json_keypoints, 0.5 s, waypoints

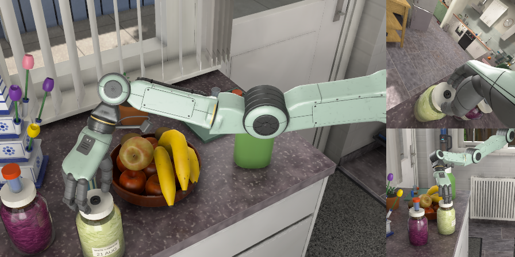R 380 728 215, 0 1 -100, -49 87 1, 53, tips 19 20 149, 31 93 150, 8 92 150, -13 48 80. Base. Camera -345 861 993, 68 -37 -63, -46 -89 2
{"arm": {"points": [379.6, 726.7, 335.4, 397.7, 696.4, 215.0, 361.7, 760.3, 215.8], "thumb": [18.9, 19.8, 148.7], "index": [30.6, 92.8, 150.0], "middle": [8.2, 91.7, 150.0], "ring": [-13.4, 48.5, 80.3]}, "base": [0.0, 0.0, 0.000]}

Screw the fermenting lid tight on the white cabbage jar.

{"arm": {"points": [380.2, 727.9, 307.4, 383.1, 692.3, 187.3, 376.3, 764.4, 187.6], "thumb": [19.8, 19.9, 148.9], "index": [30.9, 92.5, 150.2], "middle": [8.2, 93.2, 149.6], "ring": [-13.4, 49.2, 79.7]}, "base": [0.7, 0.0, 0.000]}
